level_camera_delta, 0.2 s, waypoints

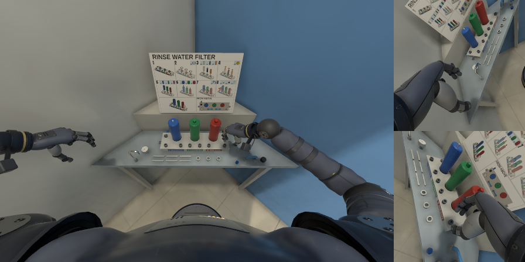R 165 568 334, -1 100 0, -71 0 70, 31, tips 15 24 124, 24 69 125, 6 70 125, -10 40 66, -21 39 59. L -443 454 224, 0 100 1, -62 0 -79, 68, tips 15 -5 124, 24 -89 126, 6 -88 125, -10 -40 66, -22 -39 60. Base. Head 0 55. Camera 737, 0 82 57, 100 0 0

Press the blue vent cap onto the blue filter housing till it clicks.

R528542481500505499501t500500500i499499500m500500500r500500499l500500500 L500500500500500500499i501500500m500499500r500500499l500500499 B500500500
